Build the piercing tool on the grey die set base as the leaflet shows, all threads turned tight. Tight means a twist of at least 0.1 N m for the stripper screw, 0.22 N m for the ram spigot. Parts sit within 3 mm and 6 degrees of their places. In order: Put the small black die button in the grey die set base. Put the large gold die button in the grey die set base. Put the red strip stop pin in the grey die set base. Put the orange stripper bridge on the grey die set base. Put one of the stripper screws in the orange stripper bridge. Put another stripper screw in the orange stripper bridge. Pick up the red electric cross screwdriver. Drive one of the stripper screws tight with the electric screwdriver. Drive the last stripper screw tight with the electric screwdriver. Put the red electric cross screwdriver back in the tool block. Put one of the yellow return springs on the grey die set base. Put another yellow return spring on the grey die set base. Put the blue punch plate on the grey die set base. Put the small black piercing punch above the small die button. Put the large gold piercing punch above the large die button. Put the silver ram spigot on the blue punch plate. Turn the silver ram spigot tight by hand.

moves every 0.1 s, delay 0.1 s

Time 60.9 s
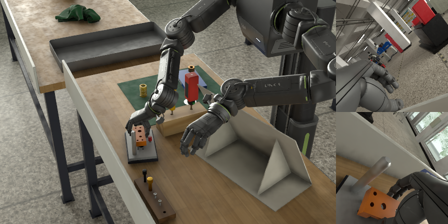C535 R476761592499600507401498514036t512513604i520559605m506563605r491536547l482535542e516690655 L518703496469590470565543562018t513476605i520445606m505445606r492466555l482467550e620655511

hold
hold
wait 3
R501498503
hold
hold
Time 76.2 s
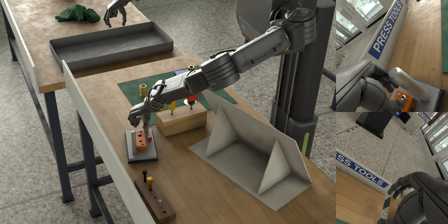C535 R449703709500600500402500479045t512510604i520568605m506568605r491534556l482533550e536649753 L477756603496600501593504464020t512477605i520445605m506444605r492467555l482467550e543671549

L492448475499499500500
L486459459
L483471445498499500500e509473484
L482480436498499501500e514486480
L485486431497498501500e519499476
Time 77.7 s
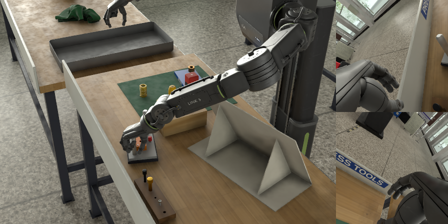C535 R449703709500600500402500479045t512510604i520568605m506568605r491534556l482533550e536648753 L478735535493599491595503469020t512477605i520445605m506444605r492467555l482467550e565655523

L547509446497499501500
L548515451497498500500
L538530463
L526545476
L513553489
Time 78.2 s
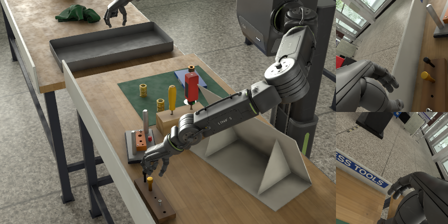C535 R449703709500600500402500479045t512510604i520568605m506568605r491534556l482533550e536648753 L495742515493599487595503470020t512477605i520445605m506444605r492467555l482467550e583659514

L506552496e490534509
L502543499e490529510
L502532500e492524508
L502519501e495516506
Le497509504
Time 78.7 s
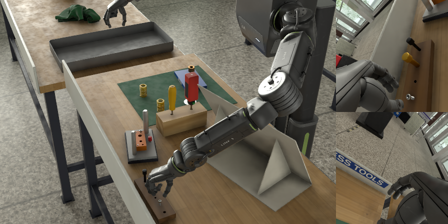C535 R449703709500600500402500479045t512510604i520568605m506568605r491534556l482533550e536649753 L497759514494599487595502470020t512477605i520445605m506444605r492467555l482467550e581671517

L501503500500500501500
hold
hold
hold
hold
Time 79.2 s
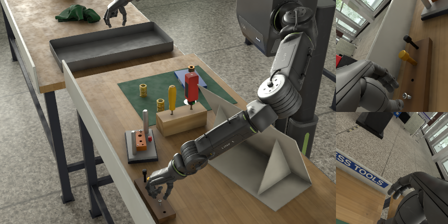C535 R449703709500600500402500479045t512510604i520568605m506568605r491534556l482533550e536649753 L497761514493599487595503470020t512477605i520445605m506444605r492467555l482467550e580674518

L501505501
L501512502
L501516502
L500515501
L501510501
hold
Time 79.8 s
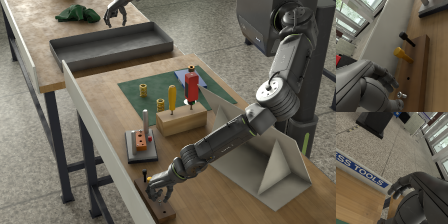C535 R449703709500600500402500479045t512510604i520568605m506568605r491534556l482533550e536649753 L497765514493599487595503470020t512477605i520445605m506444605r492467555l482467550e580677519

hold
L501500500t500496500i500503500m500503500
Lt500494500i500505500m500505500
Lt500494500i500506500m500505500
Lt500495500i500506500m500505500
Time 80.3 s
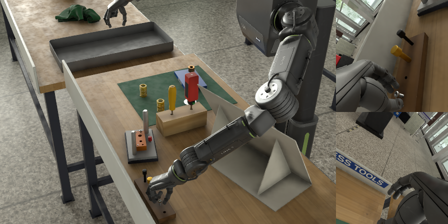C535 R449703709500600500402500479045t512510604i520568605m506568605r491534556l482533550e536649753 L497767514493599487595503470015t513474605i520447606m506447605r492467555l482467550e580679520

Lt500495500i500506500m500505500
Lt500495500i500506500m500505500
Lt500500499i499501500m500505500
Lt501495498i499503498m499501499
L501498500r500499499l500500499
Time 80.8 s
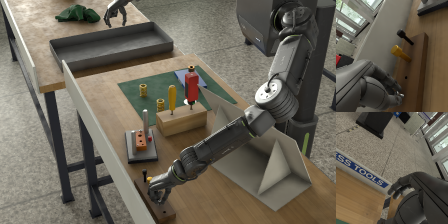C535 R449703709500600500402500479045t512510604i520568605m506568605r491534556l482533550e536649753 L497767514493599487595503470005t512470605i521453606m506453606r492467555l482467550e580679520

L501492500r500499498l500500498
L502484500i499503500
L502474501r500500498
L501465502e501468490
L499454507500503500500
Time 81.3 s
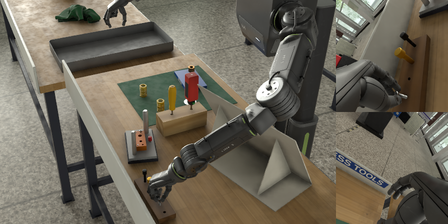C535 R449703709500600500402500479045t512510604i520568605m506568605r491534556l482533550e536649753 L497763514493599487595503470004t512469604i520453606m505452605r492466553l482467548e580675519

L498448515500506500500
L494452531500513499500
L491462547500519499500
L488473558500523499500e487491504
L487479563500525500500e483496506
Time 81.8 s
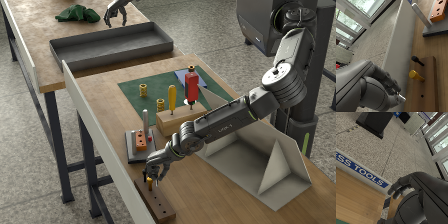C535 R449703709500600500402500479045t512510604i520568605m506568605r491534556l482533550e536649753 L495746521492599487592503460004t512469604i520453606m505452605r492466553l482467548e581663515

L486483565500526500500e479499509
L487485565501527500500e476503511
L487487565501527500500
L487489565501527500500
L487491565500526500500
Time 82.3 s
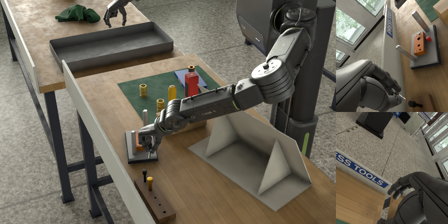C535 R449703709500600500402500479045t512510604i520568605m506568605r491534556l482533550e536649753 L489739546488599491572502431004t512469604i520453606m505452605r492466553l482467548e574662518

L486493565500526500500t500496499i499504498l500499499
L486495564500526500500e464510527
L487499563501526499500e463512531
L489513556501523499500e465518534
L491528546501519500500
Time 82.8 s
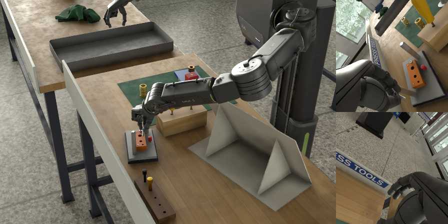C535 R449703709500600500402500479045t512510604i520568605m506568605r491534556l482533550e536649753 L482737572486599495543502410004t511469604i520454605m505452605r492466552l482466547e561665527

L495541529
L498546515500506501500
L501542505
L502534501
L502521499
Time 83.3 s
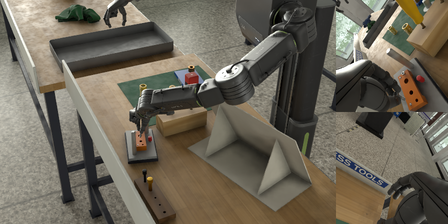C535 R449703709500600500402500479045t512510604i520568605m506568605r491534556l482533550e536649753 L480751584486599498527502404004t511469604i520454605m505452605r492466552l482466547e553677538

hold
L501503499
L502501500500500500500
hold
hold
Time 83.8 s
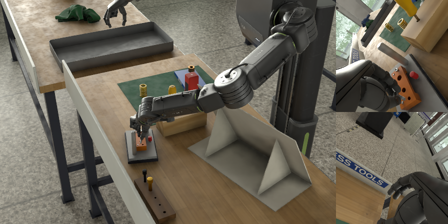C535 R449703709500600500402500479045t512510604i520568605m506568605r491534556l482533550e536649753 L480756584486599498527502404004t511469604i520454605m505452605r492466552l482466547e553681540

L502499499502500496500
L503499499503500493500
L503500499
L503501500
hold
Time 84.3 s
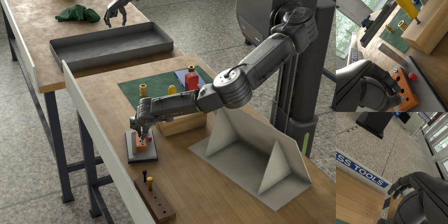C535 R449703709500600500402500479045t512510604i520568605m506568605r491534556l482533550e536649753 L480757584491600500527503404004t511469604i520454605m505452605r492466552l482466547e552681542

L502500499500500499500
hold
hold
hold
L501500500
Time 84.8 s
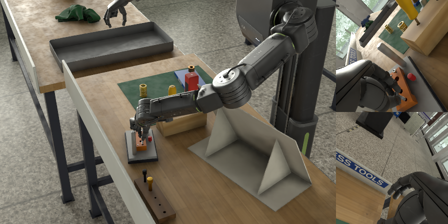C535 R449703709500600500402500479045t512510604i520568605m506568605r491534556l482533550e536649753 L481757584493600501527502404004t511469604i520454605m505452605r492466552l482466547e552682542

hold
L501501500t502496499i500502499m500502499
L502502499
L502504499
L502504499
L501504500
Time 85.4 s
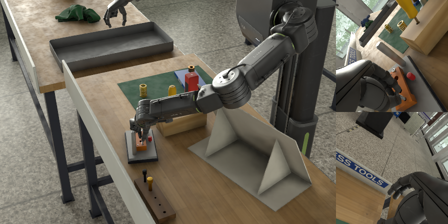C535 R449703709500600500402500479045t512510604i520568605m506568605r491534556l482533550e536649753 L480758584493600500527502404004t512469605i521454605m505453605r492466552l482466547e552682543

L501504500
hold
hold
hold
hold
L501503499
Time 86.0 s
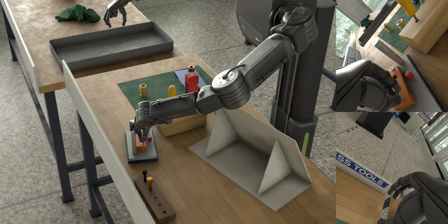C535 R449703709500600500402500479045t512510604i520568605m506568605r491534556l482533550e536649753 L480760584493600500527502404004t512469605i521454605m505453605r492466552l482466547e551683544

L500507499e496503508
L500509499
L500509499t501497500m500501500
L501506499t500499500i500501500
Lt500501500i500499500m500499500
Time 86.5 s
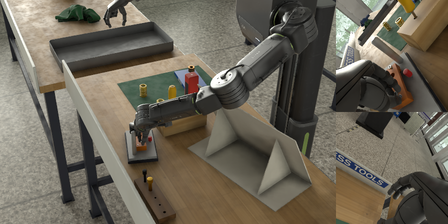C535 R449703709500600500402500479045t512510604i520568605m506568605r491534556l482533550e536649753 L480762584493600501527502404004t512470605i521454605m505452605r492466552l482466547e551684545

Li500498500m500498500
Lt500502500i500498500m500497500
Lt500503500i500497500m500497500
Lt500504500i500496500m500497500
Lt501502500i500496500r500500501l500500501
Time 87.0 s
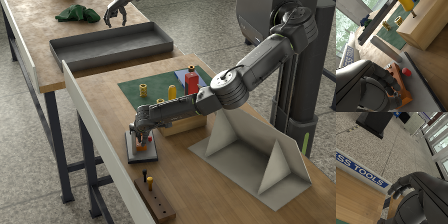C535 R449703709500600500402500479045t512510604i520568605m506568605r491534556l482533550e536649753 L480763584493600500527502404010t511473605i521451605m505449605r492466552l482466547e551685546

Li499497500r500500502
Ll500500501
L502497500t500501500i499498500m500498500r500500502l500500501
L502489500t500507500i500493500m500492500l500500501
L502478500t500513500i500488500m500487500
L501462499t500516500i500484500m500484500l500501501
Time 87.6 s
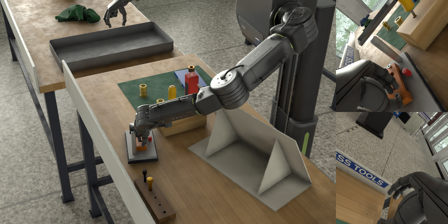C535 R449703709500600500402500479045t512510604i520568605m506568605r491534556l482533550e536649753 L480762584493600500527502404018t512476605i520445605m505445605r492466555l482466549e551684546

L502449499t500517499i500484500m500484500e500469480
L505440503500503501500i500489500e502462478
L510436508500507501500
L517444515500514502500
L524455521500519502500
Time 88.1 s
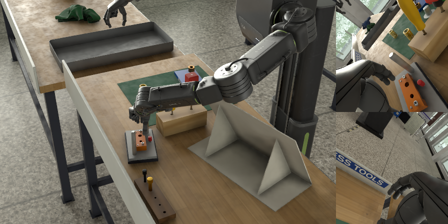C535 R449703709500600500402500479045t512510604i520568605m506568605r491534556l482533550e536649753 L481744585492600500525502403059t512496604i520425606m505425605r492466555l482467550e552673537

L529466526500523503500
L531472528499525503500
L531475529500526504500e497488500
L531476529500526504500
L531477529501526504500
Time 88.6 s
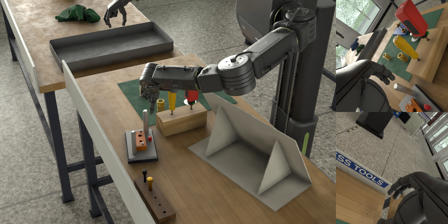C535 R449703709500600500402500479045t512510604i520568605m506568605r491534556l482533550e536649753 L490729595488599502496502400060t512497604i520425605m505425605r492466555l482467550e553665534

L531478529501526504500
L531479529501526503500
L531480529501525503500
L531480528502525503500e492494508
L531480528502525504500e491492509
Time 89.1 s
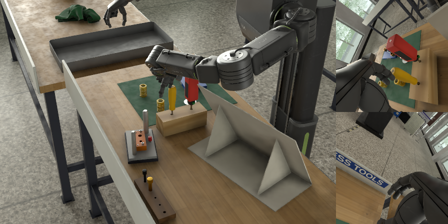C535 R449703709500600500402500479045t512510604i520568605m506568605r491534556l482533550e536649753 L502721607484598508462501407060t512497604i520425605m505425605r492466555l482467550e552662535

L531481528502525504500e490494511
L531482528502526503500e489494512
L530483528503525503500
L530484528503525503500
L530486528503525503500
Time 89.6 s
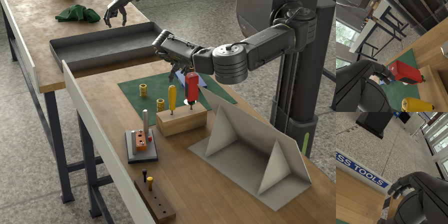C535 R449703709500600500402500479045t512510604i520568605m506568605r491534556l482533550e536649753 L513713618483597516433500426060t512497604i520425605m505425605r492466555l482467550e548659539

L529489527503524502500
L527495524503522502500
L523501521503519501500e489502517
L517509515502514501500e492507514
L511515509501509501500e495509510
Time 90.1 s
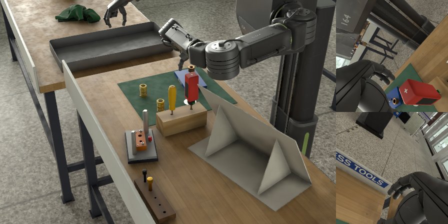C535 R449703709500600500402500479045t512510604i520568605m506568605r491534556l482533550e536649753 L524710629486596525413500450060t512497604i520425605m505425605r492466555l482467550e543660545

L507514504e498509505
Le499506503
hold
hold
hold
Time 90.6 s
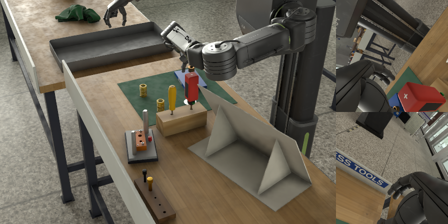C535 R449703709500600500402500479045t512510604i520568605m506568605r491534556l482533550e536649753 L526714632487596526409500458060t512497604i520425605m505425605r492466555l482467550e542662547

L501506499
L500512499
L500518499
L500519499
L501518499
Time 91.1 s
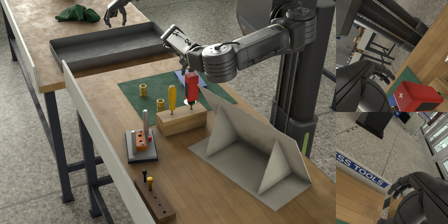C535 R449703709500600500402500479045t512510604i520568605m506568605r491534556l482533550e536649753 L526718632488596526409500457060t512497604i520425605m505425605r492466555l482467550e542664548

L501516499e500507502
L502515499e500506502
L501512499e500505502
L501508499e500505502
Le500502501
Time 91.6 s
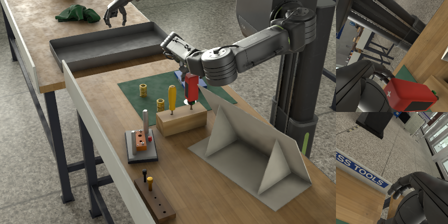C535 R449703709500600500402500479045t512510604i520568605m506568605r491534556l482533550e536649753 L526724632487596526409500458060t512497604i520425605m505425605r492466555l482467550e542667549

L502502499
Lt500495500i500502500m500503500
Lt500493500i500504500m500505500
Li500504500
Lt500494500i500504500m500505500
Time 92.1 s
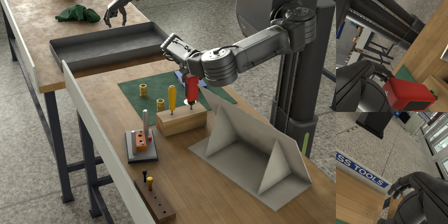C535 R449703709500600500402500479045t512510604i520568605m506568605r491534556l482533550e536649753 L526725632487596526409500457052t512492604i520427605m505428605r492466555l482467550e542667549

Lt500495500i500504500m500505500
Li500505500m500505500
Lt500496500i500505500m500505500
Li500505500m500505500
Lt500501500i500505500m501500500
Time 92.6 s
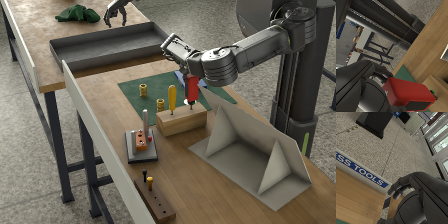C535 R449703709500600500402500479045t512510604i520568605m506568605r491534556l482533550e536649753 L526725632487596526409500457040t512487604i520434606m505434605r492466555l482467550e542667549

Lt500499500i500501500m500501500
Lt501491499i500503499m500504499r500500499
Lt501482497i499507499m500508498r500500497l501500498
L501498499t502478496i499509498m500510497
L501492499t502480496i499510498
L501484499t502480496i499511498m500511497r500500498l501500498
L502475500r500500498
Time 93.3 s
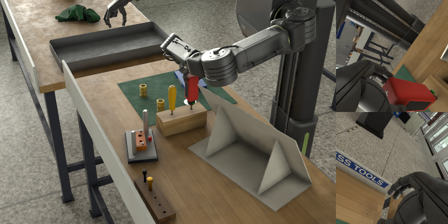C535 R449703709500600500402500479045t512510604i520568605m506568605r491534556l482533550e536649753 L526725632487596526409500457037t513485604i520436605m505436605r492466553l482467548e542667549

L502468500t501480495r500500498l500500498
L502460499e498480498
L502455499r499500498l500500498e498475498
L501447499e497461499
L502440499e499456499
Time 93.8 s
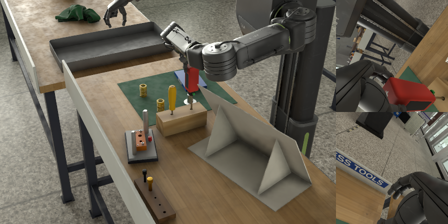C535 R449703709500600500402500479045t512510604i520568605m506568605r491534556l482533550e536649753 L526712632487596526410500457037t513485604i520436605m506436605r492466550l482467545e542661547

L502432499r500499498l500499499e500457500
L501427499e503454500
L498426497501498499500e506450501
L491430493501494500500e508454500
L480446486500488500500e510466496
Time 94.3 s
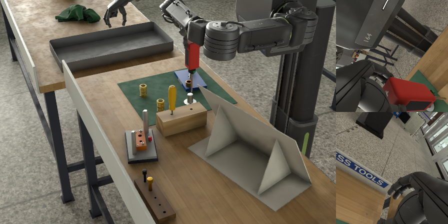C535 R449703709500600500402500479045t512510604i520568605m506568605r491534556l482533550e536649753 L526687631487596526410500457037t513485604i520436605m506436605r492465548l482466544e543643547

L468464479500481500500e510481492
L460480474500477500500e510491489
L455490471501474500500e509498488
L454498471501474500500e507501490
L455505471500474501500e505505491
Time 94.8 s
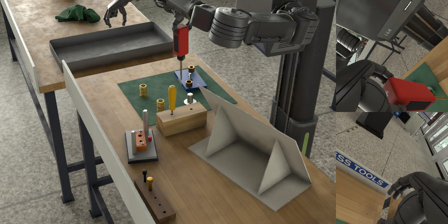C535 R449703709500600500402500479045t512510604i520568605m506568605r491534556l482533550e536649753 L513672624482596523422500437037t513485604i520436605m506436605r492465548l482466544e547634544

L455513472500474501500e503507493
L455519472499474501500e502511494
L454523472500473501500
L454525471500473501500
L455528471500474501500t500479495r500499499l500499499
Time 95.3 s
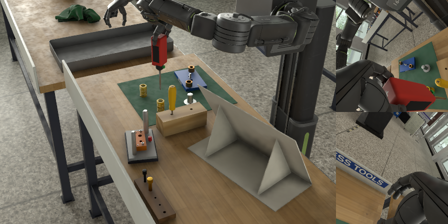C535 R449703709500600500402500479045t512510604i520568605m506568605r491534556l482533550e536649753 L494677613475595516449501414037t513485604i520436605m506436605r492465548l482466544e548637541

L458533473500475501500
L469546480499481501500e495521502
L481557487499488501500e495527502
L492561494e495528503
L499558498e495530503
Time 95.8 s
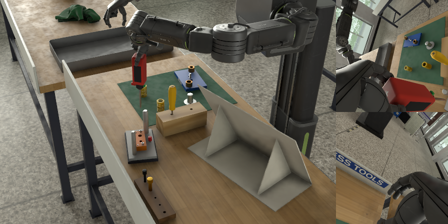C535 R449703709500600500402500479045t512510604i520568605m506568605r491534556l482533550e536649753 L478692603471595507477501403037t512485604i520436605m506436605r492464547l482465543e547645540

L501547499e497524503
L502535500
L503521500
hold
hold
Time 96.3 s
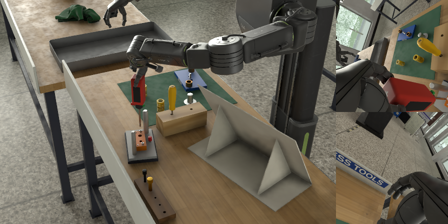C535 R449703709500600500402500479045t512510604i520568605m506568605r491534556l482533550e536649753 L477711603471595506479500402037t512485604i520436605m506436605r492464547l482465543e546654541

hold
hold
L502501498
L502503497
L502504497
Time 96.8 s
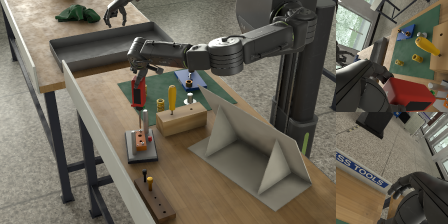C535 R449703709500600500402500479045t512510604i520568605m506568605r491534556l482533550e536649753 L477712603471595506479500402037t512485604i520436605m506436605r492464547l482465543e546655541

L502504498
L502503499
L502503499
hold
hold
